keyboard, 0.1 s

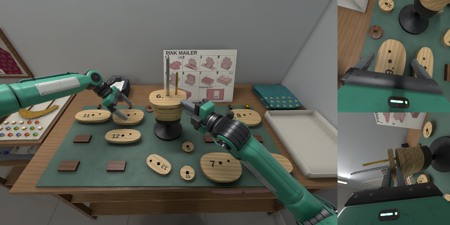R 59 375 429, -63 11 77, 7 99 -8, 15. L -211 514 550, 57 82 -1, 4 -4 -100, 110. Base. Head 0 44. Camera 1397, 0 70 72, 100 0 0

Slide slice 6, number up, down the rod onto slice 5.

R> x14
